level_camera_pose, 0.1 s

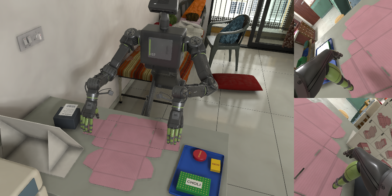R -274 872 1059, 3 100 8, -23 9 -97, 96, tips 15 -12 123, 21 106 124, 4 106 125, -13 107 122, -28 104 102. L 150 851 965, 4 99 10, 24 -10 97, 96, tips 15 12 123, 21 -106 124, 4 -106 125, -13 -107 122, -28 -104 102. Base. Camera 1703, 1 55 84, 100 -3 0
R432718515503600508477509403096t500500500i500500500m500500500r500500500l500500500 L537713491504599510524490597096t500500500i500500500m500500500r500500500l500500500 B500500500

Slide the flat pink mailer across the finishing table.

R432720514503600509477509403096 L537721490503599510523490597096
